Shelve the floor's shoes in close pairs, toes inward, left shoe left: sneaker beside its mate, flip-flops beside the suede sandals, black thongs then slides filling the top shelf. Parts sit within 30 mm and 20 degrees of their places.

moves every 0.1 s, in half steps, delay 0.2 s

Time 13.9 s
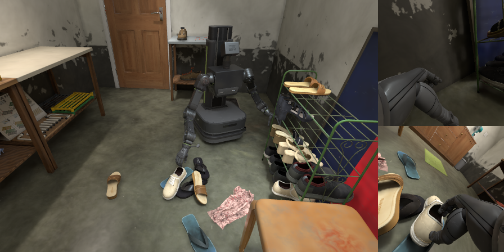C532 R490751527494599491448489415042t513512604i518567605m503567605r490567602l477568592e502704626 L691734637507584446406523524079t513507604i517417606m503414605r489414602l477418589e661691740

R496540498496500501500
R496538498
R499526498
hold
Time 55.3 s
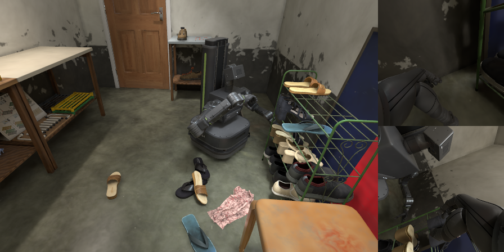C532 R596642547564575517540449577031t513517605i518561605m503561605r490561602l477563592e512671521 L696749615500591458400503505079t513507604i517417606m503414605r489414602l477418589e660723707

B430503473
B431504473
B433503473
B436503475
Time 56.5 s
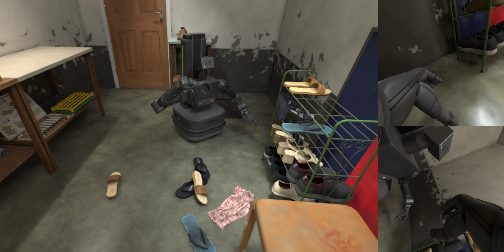C532 R532642605566575503555450567031t513517605i518561605m503561605r490561602l477563592e443671600 L643749651492591458403503526079t513507604i517417606m503414605r489414602l477418589e627723750

B498499498
B504493496
B508486492
B511478487
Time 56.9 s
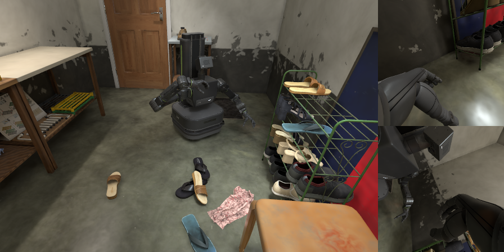C532 R529642608566575502556450566031t513517605i518561605m503561605r490561602l477563592e439671605 L641749652491591459404503527079t513507604i517417606m503414605r489414602l477418589e625723753

B514471483
B517465479
B520459475
B523453472
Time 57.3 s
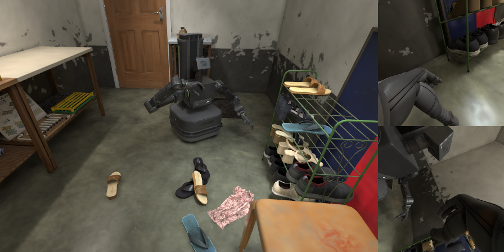C532 R519642598566575499558450564031t513517605i518561605m503561605r490561602l477563592e430671600 L632749638489591459405503531079t513507604i517417606m503414605r489414602l477418589e621723741

B525448469
B527444467
B529441465
B530439464
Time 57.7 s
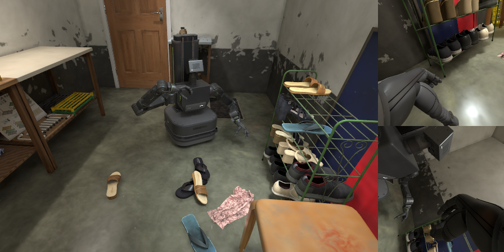C532 R495642580565575494564450558031t513517605i518561605m503561605r490561602l477563592e409671590 L612749609486591460408503539079t513507604i517417606m503414605r489414602l477418589e611723714

B530437463
B530436462
B530437462
B529439463
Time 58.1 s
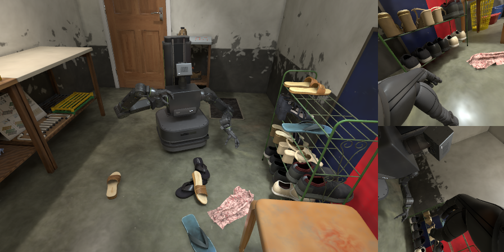C532 R464642559564575486570450551031t513517605i518561605m503561605r490561602l477563592e379671579 L583749575481591462413503549079t513507604i517417606m503414605r489414602l477418589e594723680

B528441465
B527443467
B526447469
B524452472
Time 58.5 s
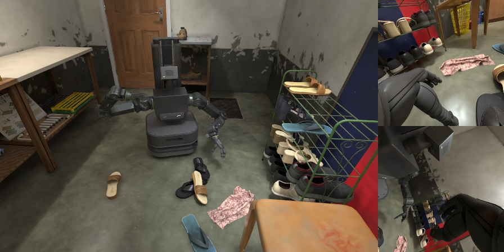C532 R430642543562575479575449543031t513517605i518561605m503561605r490561602l477563592e348671572 L551749546477591464419503559079t513507604i517417606m503414605r489414602l477418589e573723648

B521458475
B518464478
B515470482
B511477486
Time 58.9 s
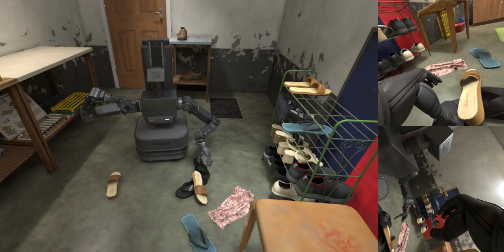C532 R404642532561575474578449536031t513517605i518561605m503561605r490561602l477563592e323671568 L524749525475591466424503565079t513507604i517417606m503414605r489414602l477418589e554723625

B508485491
B504492495
hold
hold
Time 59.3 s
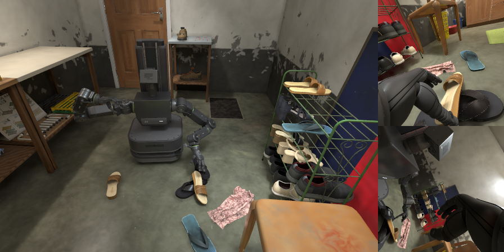C532 R392642529560575472580449533031t513517605i518561605m503561605r490561602l477563592e311671568 L512749517473591467427503568079t513507604i517417606m503414605r489414602l477418589e543723614

hold
hold
hold
L512498486499506506500
L527496469499512511500
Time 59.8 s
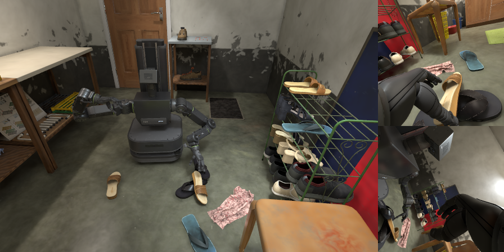C532 R392642529559575472580449533031t513517605i518561605m503561605r490561602l477563592e310671568 L511749517473591467427503568079t513507604i517417606m503414605r489414602l477418589e543723613

L545494447499520518500
L557492433497524522500
L562492424496528528500
L564492423495530529500
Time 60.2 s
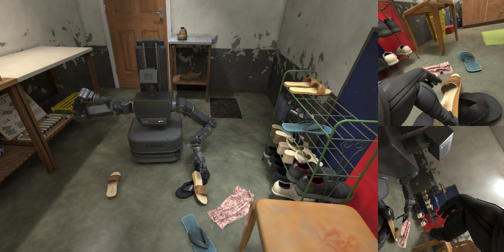C532 R392642529559575472580449533031t513517605i518561605m503561605r490561602l477563592e310671568 L515749513466589469431499572079t513507604i517417606m503414605r489414602l477418589e546720612

L563496428495530529500
L561502435495530529500
L554510443494530528500
L546518452494530528500
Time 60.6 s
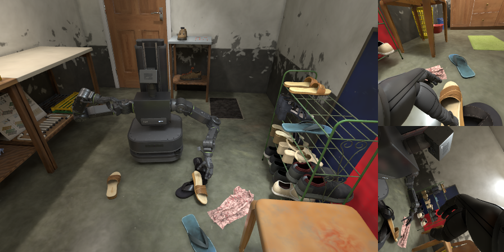C532 R392642529559575472580450533031t513517605i518561605m503561605r490561602l477563592e310671568 L525748500447581476446489584079t513507604i517417606m503414605r489414602l477418589e552711604

L535530463492530526500
L525540473492530526500
L511560479493528523500
L501576484492524519500
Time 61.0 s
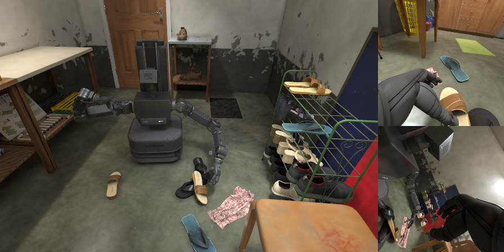C532 R392642529559575472580450533031t513517605i518561605m503561605r490561602l477563592e310671568 L533751491430570486465484592079t513507604i517417606m503414605r489414602l477418589e549713594

L490578490
L489566496498506504500
L492540499500502500500
hold
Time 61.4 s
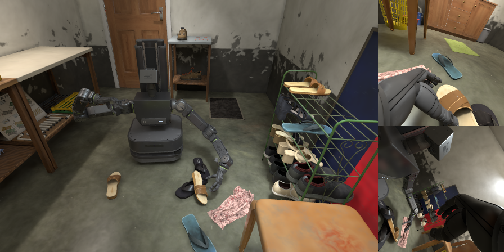C532 R392642529559575472580450533031t513517605i518561605m503561605r490561602l477563592e310671568 L534763489420560494481485597079t513507604i517417606m503414605r489414602l477418589e541721583

hold
hold
hold
hold
hold
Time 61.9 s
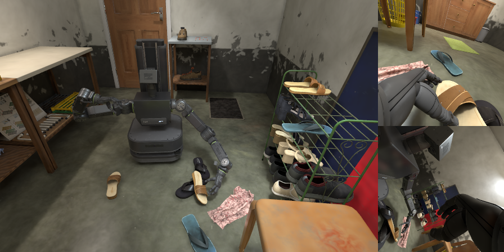C532 R392642529559575472580450533031t513517605i518561605m503561605r490561602l477563592e310671568 L533768488420560495482485597079t513507604i517417606m503414605r489414602l477418589e538723581

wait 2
L487506500
L474516500
L465522497502502499500
L462524497
L462524497503502500500
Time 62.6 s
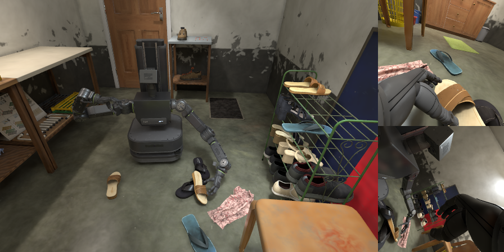C532 R392642529559575472580450533031t513517605i518561605m503561605r490561602l477563592e310671568 L530770488420560495482485597079t513507604i517417606m503414605r489414602l477418589e538723581

L465522497
L476514498
L489506499
hold
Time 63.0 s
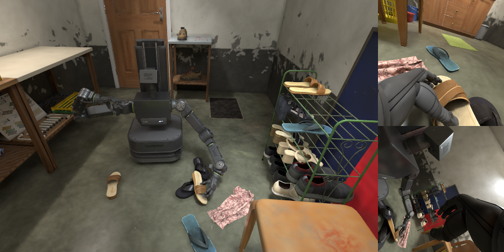C532 R392642529559575472580450533031t513517605i518561605m503561605r490561602l477563592e310671568 L524774488420560496483483597079t513507604i517417606m503414605r489414602l477418589e535726581

Lt500496500i500498499m500504500r500503500l500503502
Lt500490500i500504499m500509500r500508500l500509503
Lt500487500i500507499m500513500r500512500l500511503
Lt500488500m500513501r500512500l500510501
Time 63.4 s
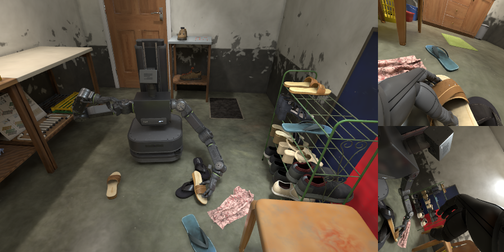C532 R392642529559575472580449533031t513517605i518561605m503561605r490561602l477563592e310671568 L523774487420560496483483597075t513504604i517418606m503416605r490416602l477420590e534726580

Lt500487500i500508499m500512500r500512500l500504501
Lt500487500i500511500m500512500r500512500l500498500
Lt500501500i500512500m500505500r500511500
Li500502500m500505500r500505500
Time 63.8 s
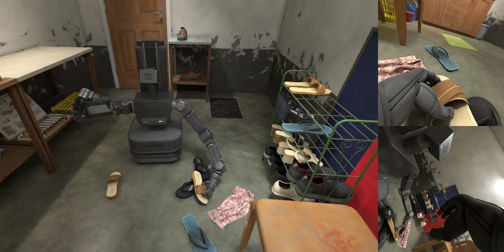C532 R392642529559575472580449533031t513517605i518561605m503561605r490561602l477563592e310671568 L523774487420560496483483597047t513490604i517428605m503433605r490431602l477429592e534726580

Lt500497500m500499500r500500499
Lt500488499i500502500m500501500r500499500
Lt501482498i500505500m500502499r500502500
Li500507500r500502500l500501500
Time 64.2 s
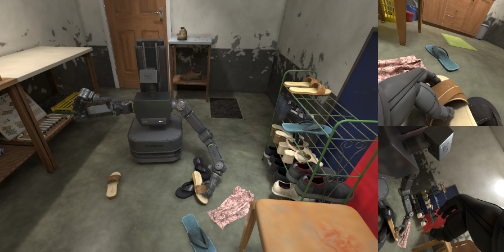C532 R392642529559575472580449533031t513517605i518561605m503561605r490561602l477563592e310671568 L523774487420560496483483597044t513490604i517431605m503437605r489437602l477426592e534726580

Lt500487498i500511499m500504499r500504499
Lt500490499l500502501
Ll500503501
Ll500502500
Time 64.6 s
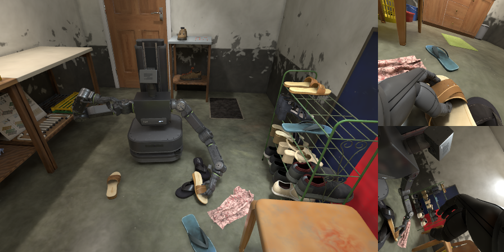C532 R392642529559575472580450533031t513517605i518561605m503561605r490561602l477563592e310671568 L523774487420560496483483597035t514483604i517431605m503439604r489437602l477427592e534726581

Lr500503500l500501500
hold
R502500499 L500494500t499490498l501501500
R509510483500506500500 L500476500
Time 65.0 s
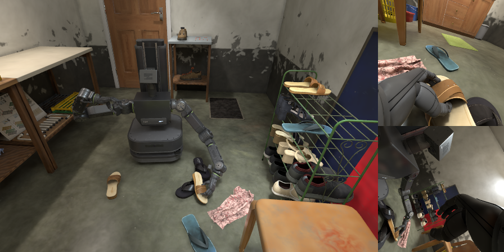C532 R392642529559575472580450533031t513517605i518561605m503561605r490561602l477563592e310671568 L523774487420560496483483597034t514483604i517432605m503440604r489438602l477427592e534726581

R519524463498514501500 L501452502r501504500
R529538437497526500500 L501430502
R534546420498534497500 L498414501500502497500t501492499i500507499l500502501
R535548412498538491500 L494400499498504491500e543460517
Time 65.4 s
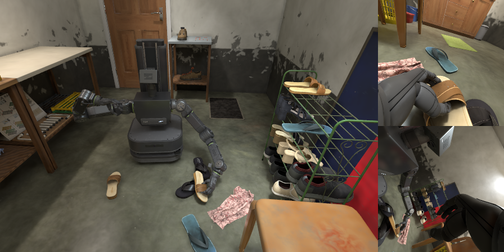C532 R394645524558575469581450529031t513517605i518561605m503561605r490561602l477563592e311671567 L523770487420560496483484597031t512481603i517434605m503441604r490439602l477427592e536725582

R530546411497540487500 L489390496495506484500e545452513
R519540417497542482500 L482390496492508476500t502492499r500505499l500501500e543450510
R510532424497542480500 L473396498488512469500e536452505
R500528432499540476500 L458410507487514464500e532456506
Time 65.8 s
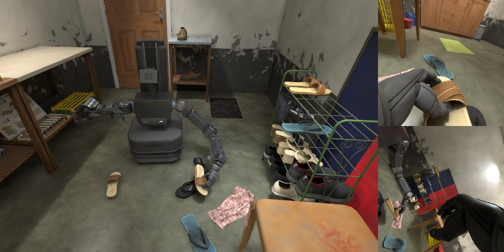C532 R400653508553573456583446511031t513517605i518561605m503561605r490561602l477563592e312674564 L522753487425566497484486598030t513481603i517435605m503441604r490439602l477427592e543719585

R491526436499540473500 L443426518489514463500e527460509
R482526441500540474500 L427442534489514463500
R476524446500538474500 L414454546489514463500
R469526450502538473500 L408468554489516466500
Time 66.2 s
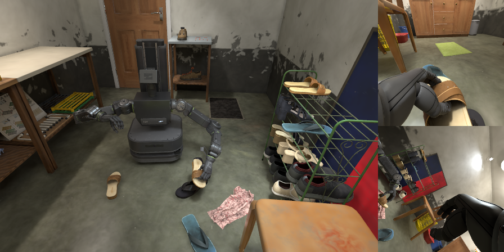C532 R400658496551565444575434492031t513517605i518561605m503561605r490561602l477563592e311676566 L515739489440580497490496599030t514481603i517435605m503441604r490440602l477428592e549711587

R463528455502538473500 L406478558490514467500t500493500i500505500l500501500
R457530460502538473500 L421486551492512473500
R452530464503536475500 L439490539495510481500t500493499
R449534466503536475500 L464494523497506490500l500501500
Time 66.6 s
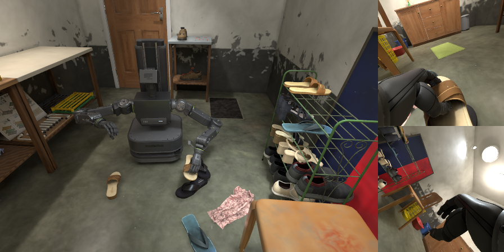C532 R394663486546559433560424474031t513517605i518561605m503561605r490561602l477563592e309676570 L499734498459591495498504600031t514481604i517435605m503441604r490440602l477428592e552708589

R444536470504538476500 L483496511
R439540474504540476500
R434542477504540476500 Ll500501500
R428546482506542478500
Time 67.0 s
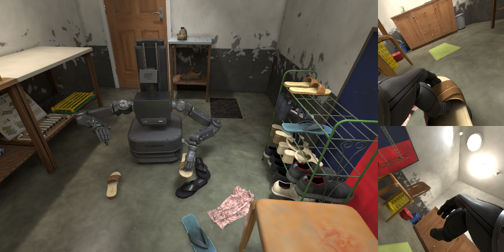C532 R385669480539554426541417461031t513517605i518561605m503561605r490561602l477563592e308682573 L493733501465593494501507600030t514481604i517435605m503441604r490440602l477429592e551709589

R426550486506542478500
R422554494507542479500e505554536 Ll500502500
R420558498505544481500e507554538
R418562505507544482500e509552541
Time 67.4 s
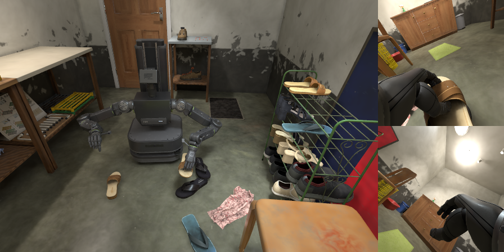C532 R373677477528553420519415451031t513517605i518561605m503561605r490561602l477563592e309692578 L493733501465593494502507600030t514481603i517435605m503441604r490440602l477429592e551709589

R416564512508544484500e513558543 Lt499493499i500506499
R413568519509544485500e515558549 Ll500502500
R413570525510546487500e518556549
R412572533510546490500
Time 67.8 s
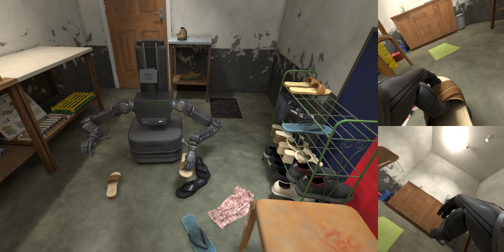C532 R358688478513554417497416445031t513517605i518561605m503561605r490561602l477563592e310701585 L493733501465593494502507600030t514481603i517435605m503442604r490440602l477430592e551709589

R412574540510546490500 Ll500502500
R414576549511546491500
R414576556512546493500
R415576563512546496500e530540565 Ll500503500
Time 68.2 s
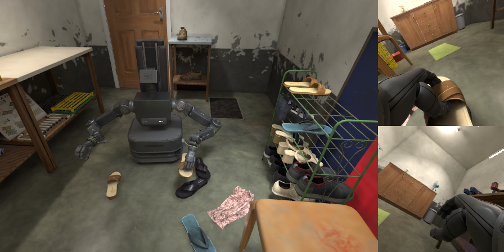C532 R343701483496558419476420445031t513517605i518561605m503561605r490561602l477563592e313711595 L493733501465593494502507600030t514481604i517435605m503442604r490441602l477430591e551709589

R418574571513546497500
R422572578514546499500
R424568584516544501500 Ll500503501
R427566589515542503500e535522569
